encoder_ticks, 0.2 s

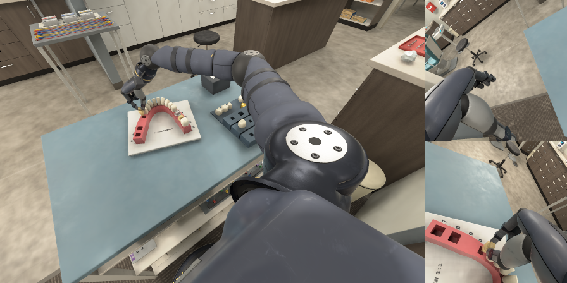R joints 78 50 -82 72 94 -52 -17, 663 -297 106, -1 0 -100, 82 57 0, 2, tips 16 33 124, 16 56 126, 6 45 63, -10 43 56, -22 42 51. L joints 87 62 -56 127 75 -99 59, 460 239 311, 0 0 -100, -100 0 0, 96, tips 15 12 123, 21 -106 124, 4 -106 125, -13 -107 122, -28 -104 102. Torso joints 722. Base. Head -52 52. Camera 97 -60 567, 38 -48 -79, -78 -62 0
2939,2619,1119,2870,3113,1462,1854,2,16,33,124,16,56,126,6,45,63,-10,43,56,-22,42,51,3038,2749,1416,3496,2896,920,2717,96,15,12,123,21,-106,124,4,-106,125,-13,-107,122,-28,-104,102,722,0,0,2048,1460,2639

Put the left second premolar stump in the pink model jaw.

2934,2619,1120,2871,3111,1467,1854,0,18,48,119,18,41,120,6,44,64,-10,42,56,-22,42,51,3038,2749,1416,3496,2896,920,2718,96,15,12,123,21,-106,124,4,-106,125,-13,-107,122,-28,-104,102,722,0,0,2048,1461,2639
